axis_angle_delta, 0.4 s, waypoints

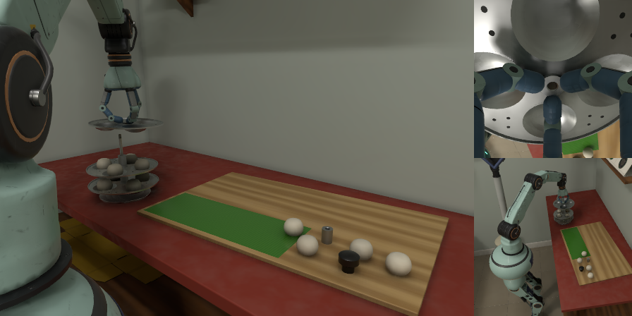R 425 465 213, 3 1 -100, 79 -61 2, 17, tips 0 -17 133, 14 8 134, -15 8 134. Base. Camera -79 -383 362, 72 64 -26, 66 -75 -1

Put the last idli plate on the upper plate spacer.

position: -1.0 2.7 -0.6; rotation: -0.05 0.10 0.99 0.9; gripper: 0.3; thumb: 0.0 0.8 -0.6; index: -1.6 -0.5 -1.1; middle: 1.7 -0.6 -1.2
base: 0.0 0.0 0.0
